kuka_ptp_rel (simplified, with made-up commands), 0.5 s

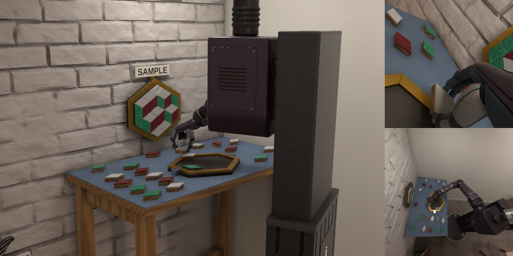R joints -18 69 3 104 65 -35 0, 431 -390 66, 13 2 -99, 97 21 13, 32, tips 13 15 105, 20 60 105, 5 59 105, -8 35 50, -18 34 45. Torso joints 730. Base. Camera -351 1046 494, 45 -87 -21, -89 -46 0

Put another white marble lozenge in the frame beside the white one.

PTP_REL {A1 -6.47, A2 -1.08, A3 4.97, A4 1.50, A5 -1.95, A6 2.00, A7 1.54}
GRIP(17.2)
